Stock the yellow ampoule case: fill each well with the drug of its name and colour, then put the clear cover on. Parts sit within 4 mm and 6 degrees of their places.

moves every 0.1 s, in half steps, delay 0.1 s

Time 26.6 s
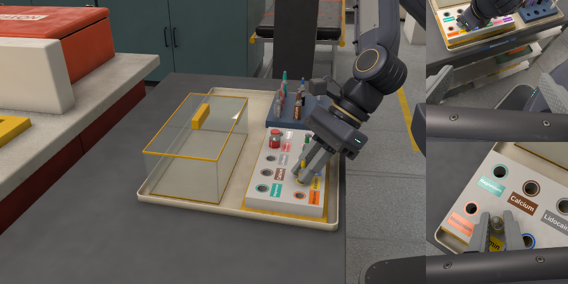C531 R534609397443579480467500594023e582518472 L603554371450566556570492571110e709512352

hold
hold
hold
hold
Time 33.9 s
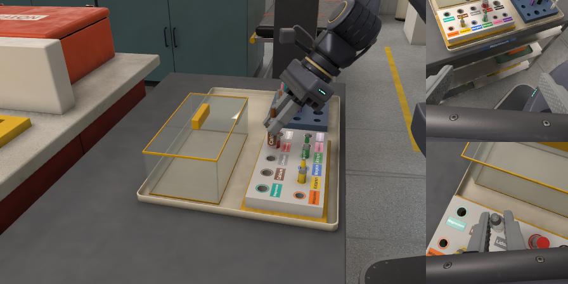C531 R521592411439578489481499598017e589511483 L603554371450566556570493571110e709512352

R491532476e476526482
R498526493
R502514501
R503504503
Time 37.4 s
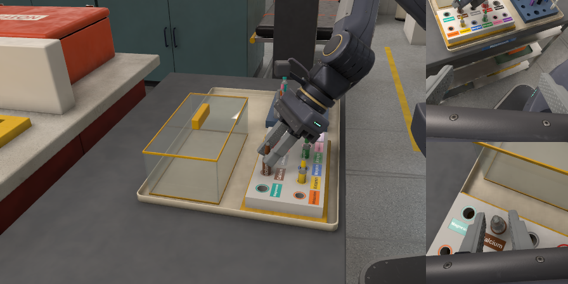C531 R519601406439578487479500598029e582518476 L603554371450566556570492571110e709512352

R515424540500504500500
R529454578501510498497
R537478599501514498500
R543492607501516498500
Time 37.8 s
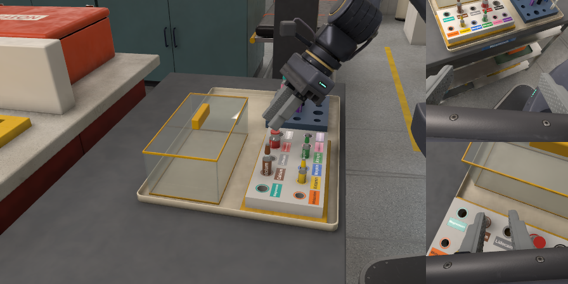C531 R523587417438578490484500599029e590510484 L603554371450566556570492571110e709512352

R543502605501514498500
R542504609501514498500
R544504610501516498500
R543504605501516498500
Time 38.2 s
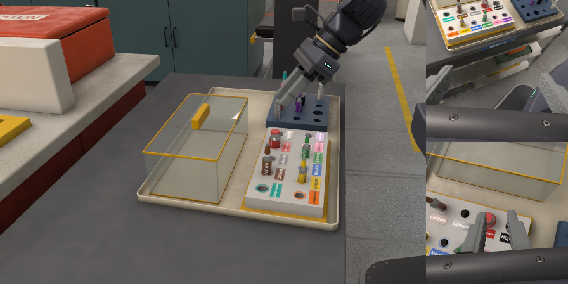C531 R532588440438579496494500600026e603503497 L603554371450566556570492571110e709512352

R541506605501514498500
R541506605501514498500
R541506605501514498500
R542508603501514498500
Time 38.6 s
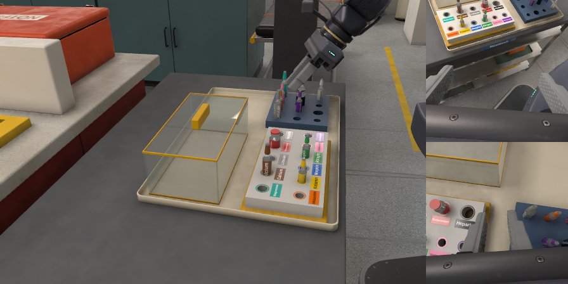C531 R542589465439579504506500600026e622496507 L603554371450566556570492571110e709512352

R537510591501514498500
R530512574501512498500
R517514547
R509516526500502500500
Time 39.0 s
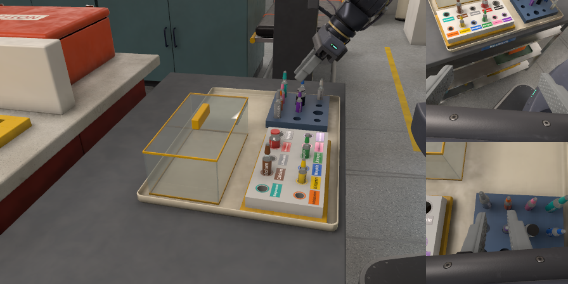C531 R548591480440580508514500599026e632495509 L603554371450566556570493571110e709512352

R505512512500502500500
hold
hold
hold
hold
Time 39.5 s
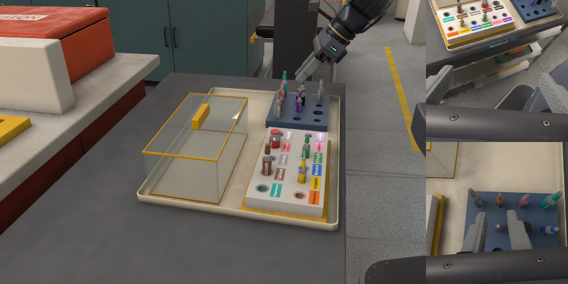C531 R549593482441580509515500599026e632495509 L603554371450566556570493571110e709512352

hold
R501500498
hold
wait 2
R499522502
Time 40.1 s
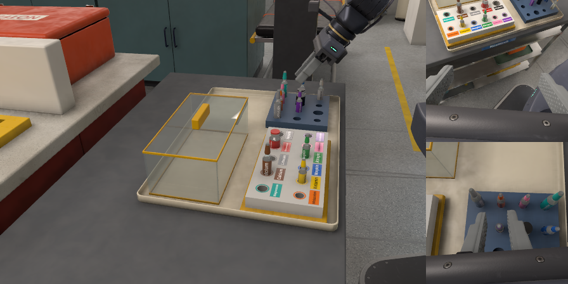C531 R549594482441580509515500599026e632495509 L603554371450566556570493571110e709512352

R499546502
R501566502
R502574501
R502558501
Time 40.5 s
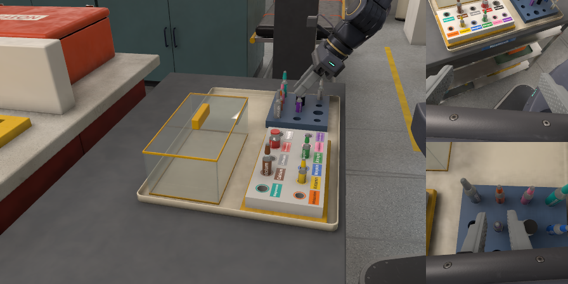C531 R548604482441580509515500599026e624497509 L603554371450566556570493571110e709512352

R502538501
R502516501
R500506500
hold
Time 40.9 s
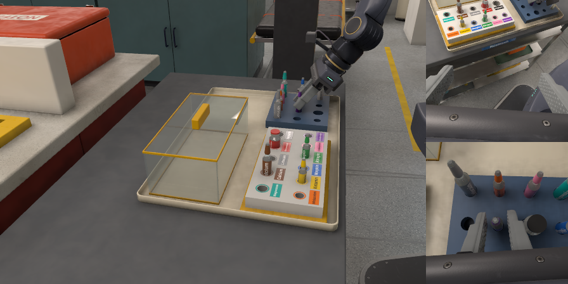C531 R549612482441580509515500599026e614501510 L603554371450566556570493571110e709512352

R500498500500500500485
R502498501
R502500501
Re498506508
hold
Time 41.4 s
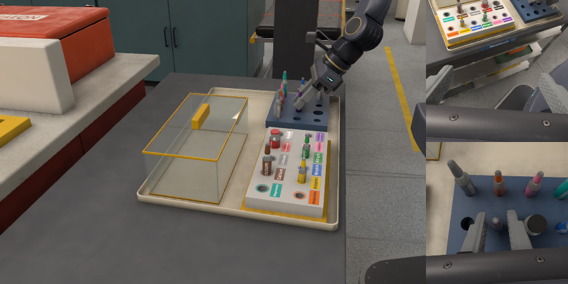C531 R548612482441580509515500599021e614501510 L603554371450566556570493571110e709512352

hold
hold
hold
R500484500
R501466498
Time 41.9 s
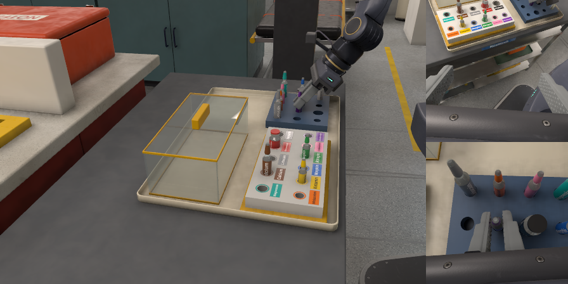C531 R549612482441580509515500599014e614502511 L603554371450566556570493571110e709512352

R500442492
R500428479500496500500
R497440447500486500500
R496464415500478500500
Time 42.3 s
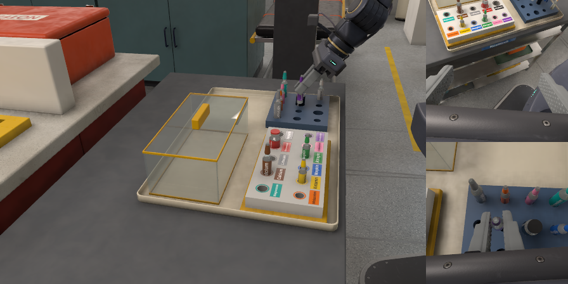C531 R548599479440580508513500599014e624497509 L603554371450566556570493571110e709512352

R493482398500474500500
R493494398500474500500
R495500398500474500500
R496504403500474500500
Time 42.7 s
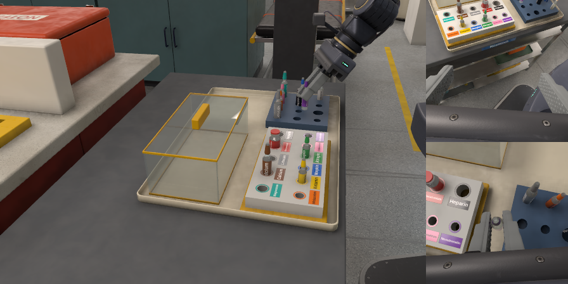C531 R547596457440580497494499600014e620497506 L603554371450566556570493571110e709512352

R498510418500478500500
R498514437498484501500
R499518462498490501500
R500518485
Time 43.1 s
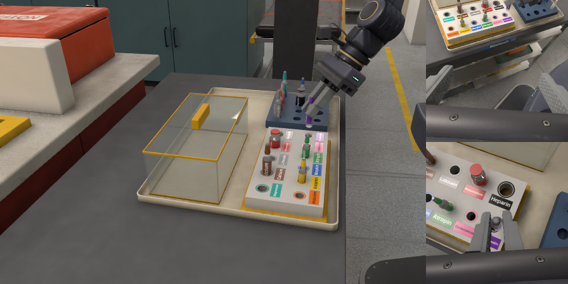C531 R546599441441580488480500598014e609500501 L603554371450566556570493571110e709512352

R501512496500498500500
hold
hold
hold
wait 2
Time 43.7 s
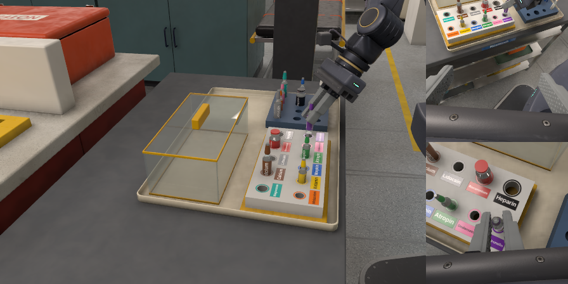C531 R546601440441580487478500598014e606502500 L603554371450566556570493571110e709512352

R501498504
hold
hold
hold
R500504500
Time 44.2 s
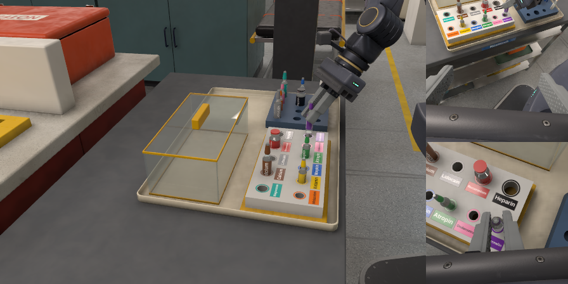C531 R546601440441580487478500598014e606501500 L603554371450566556570493571110e709512352

R501508498
R501512498
R502516501
R502522501
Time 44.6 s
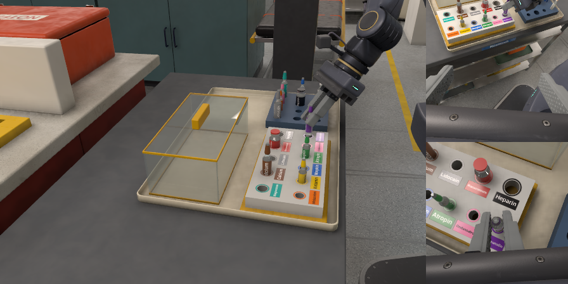C531 R546603440441580487478500598014e604503499 L603554371450566556570493571110e709512352

R502524501
R502522501
R501518502500500500512
R501512502
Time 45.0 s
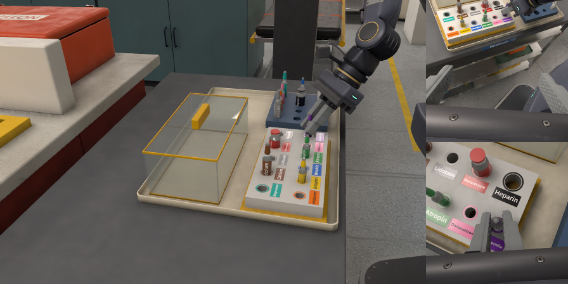C531 R546608440441580487478500598014e600504498 L603554371450566556570493571110e709512352

hold
hold
hold
hold
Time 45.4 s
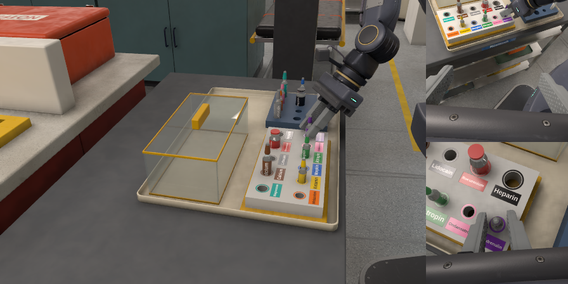C531 R546609440441580487478500598026e599505498 L603554371450566556570493571110e709512352

hold
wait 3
R500484500
R500464500
R502436501
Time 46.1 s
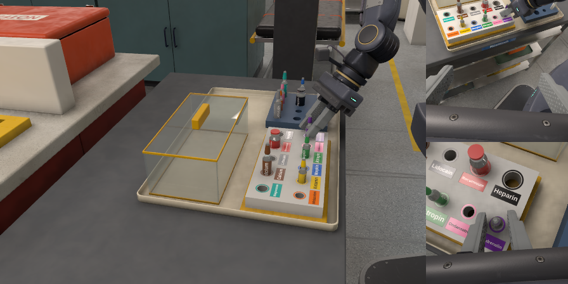C531 R546608440441580487479500598026e600505498 L603554371450566556570493571110e709512352

R502418507500502500500
R504426535500510500500
R507444567500518500509
R512472591500524500500
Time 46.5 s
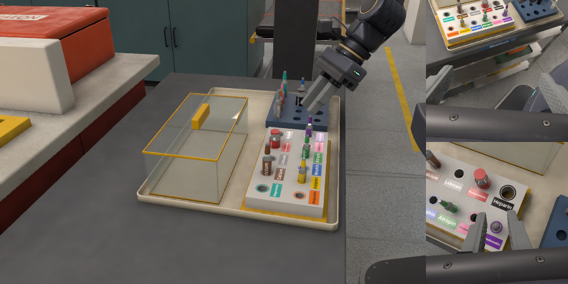C531 R546593443441580489481500598026e613498502 L603554371450566556570492571110e709512352

R512492604499528502500
R511504610499528502500
R512508606500528500500
R512510606500528500500
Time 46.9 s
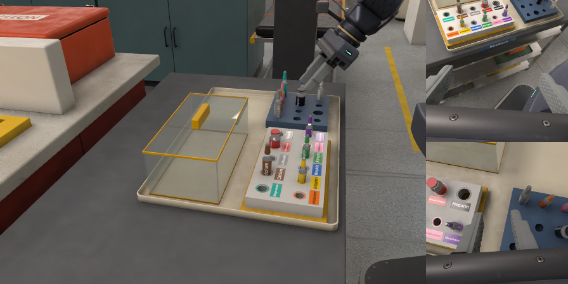C531 R548590464439579500500500600035e628495507 L603554371450566556570492571110e709512352

R511512602502528501500
R509510586502524501500
R510508572500520500500
R506506548500514500500
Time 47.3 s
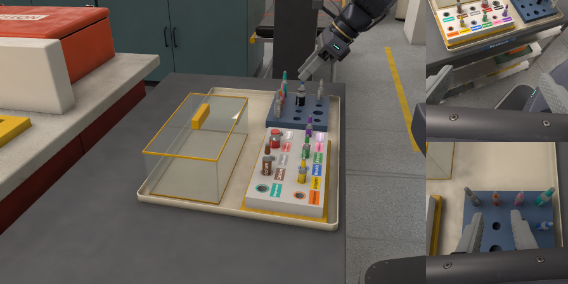C531 R551593487441579513522500598035e637494509 L603554371450566556570493571110e709512352

R503504530502508501500
R501502517
R502500507500502500500
R502498501
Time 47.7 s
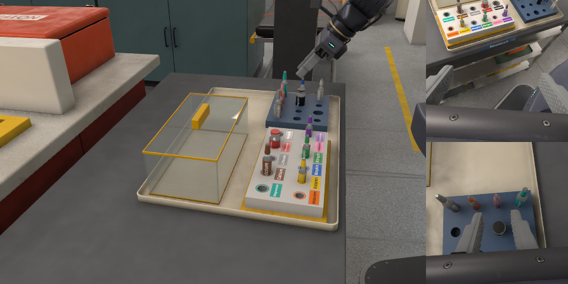C531 R552594493441579517527500596035e637494509 L603554371450566556570493571110e709512352

hold
hold
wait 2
R500500500
R499500498
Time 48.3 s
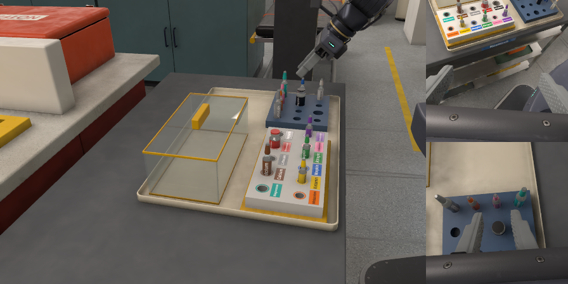C531 R552594493441579517527500596035e638494509 L603554371450566556570493571110e709512352

hold
R500500500
hold
hold
R502520501
